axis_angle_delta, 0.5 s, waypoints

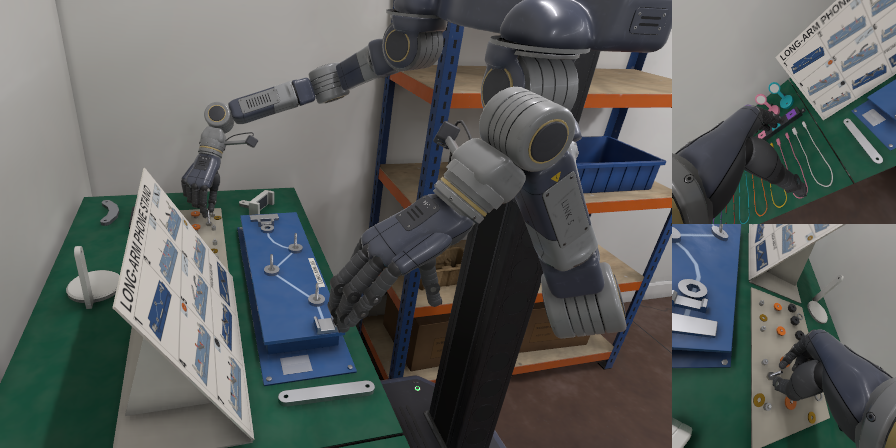R 530 -331 49, 0 0 -100, 50 87 0, 6, tips 15 32 124, 15 62 126, 7 44 74, -10 40 66, -22 39 59. L 337 398 279, 0 0 -100, -100 0 0, 96, tips 15 12 123, 21 -106 124, 4 -106 125, -13 -107 122, -28 -104 102. Base. Camera 528 809 613, -25 -85 -47, -97 25 6

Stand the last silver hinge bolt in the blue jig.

right position: 0.0 0.0 -0.1; gripper: 0.0; thumb: 0.0 0.4 0.0; index: 0.1 -0.7 0.0; middle: -0.1 0.0 0.0; ring: 0.0 0.0 0.0; little: 0.0 0.0 0.0
left position: 0.0 0.1 -0.1
base: 0.0 -0.1 0.0
